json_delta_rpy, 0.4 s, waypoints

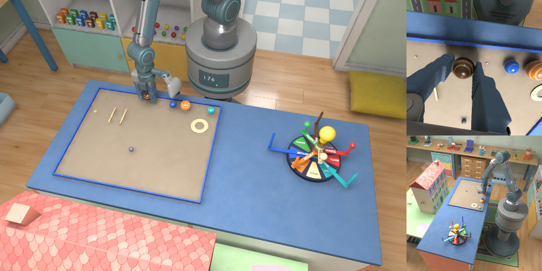R 387 -222 47, -1 1 -100, 17 98 1, 40. Base. Camera 1154 190 1009, -54 -14 -83, -22 97 -1

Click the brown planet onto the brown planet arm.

{"arm": {"position": {"x": 3.0, "y": 139.7, "z": 36.0}, "rotation": {"roll": -0.2, "pitch": 0.2, "yaw": 0.0}, "grip": 0.34}}
